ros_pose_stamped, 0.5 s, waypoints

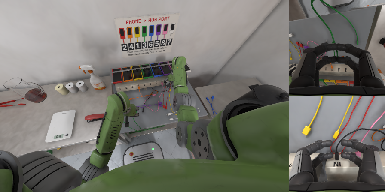R 582 -357 48, 0 0 -100, 0 100 0, 18, tips 18 -17 131, 18 17 131, -18 17 131, -18 -17 131. L 344 19 148, 18 -12 -98, 17 98 -9, 0, tips 18 4 131, 18 -5 131, -18 -6 130, -18 6 130. Base. Camera 99 -15 737, 52 -11 -85, -20 -98 0
right_pose: {position: {x: 0.5818, y: -0.3565, z: 0.0478}, orientation: {x: 0.000, y: 1.000, z: 0.001, w: 0.000}}
right_gripper: {position: 0.0179}
right_thumb: {thumb_x: 0.0182, thumb_y: -0.0170, thumb_z: 0.1307}
right_index: {index_x: 0.0184, index_y: 0.0169, index_z: 0.1306}
right_middle: {middle_x: -0.0184, middle_y: 0.0174, middle_z: 0.1305}
right_ring: {ring_x: -0.0184, ring_y: -0.0173, ring_z: 0.1308}
left_pose: {position: {x: 0.3443, y: 0.0186, z: 0.1477}, orientation: {x: 0.080, y: 0.991, z: -0.053, w: 0.095}}
left_gripper: {position: 0.0000}
left_thumb: {thumb_x: 0.0184, thumb_y: 0.0038, thumb_z: 0.1309}
left_index: {index_x: 0.0184, index_y: -0.0050, index_z: 0.1311}
left_middle: {middle_x: -0.0184, middle_y: -0.0064, middle_z: 0.1299}
left_ring: {ring_x: -0.0184, ring_y: 0.0057, ring_z: 0.1296}
base: {forward: 0.0000, left: 0.0000, turn_left: 0.000}

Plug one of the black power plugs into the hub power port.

right_pose: {position: {x: 0.5824, y: -0.3568, z: 0.0471}, orientation: {x: 0.000, y: 1.000, z: 0.001, w: 0.000}}
right_gripper: {position: 0.0183}
right_thumb: {thumb_x: 0.0175, thumb_y: -0.0173, thumb_z: 0.1306}
right_index: {index_x: 0.0184, index_y: 0.0168, index_z: 0.1307}
right_middle: {middle_x: -0.0184, middle_y: 0.0171, middle_z: 0.1304}
right_ring: {ring_x: -0.0184, ring_y: -0.0177, ring_z: 0.1309}
left_pose: {position: {x: 0.4535, y: 0.0701, z: 0.1416}, orientation: {x: 0.000, y: 1.000, z: 0.000, w: 0.020}}
left_thumb: {thumb_x: 0.0184, thumb_y: -0.0203, thumb_z: 0.1077}
left_index: {index_x: 0.0184, index_y: 0.0300, index_z: 0.0961}
left_middle: {middle_x: -0.0184, middle_y: 0.0273, middle_z: 0.0970}
left_ring: {ring_x: -0.0184, ring_y: -0.0269, ring_z: 0.0985}
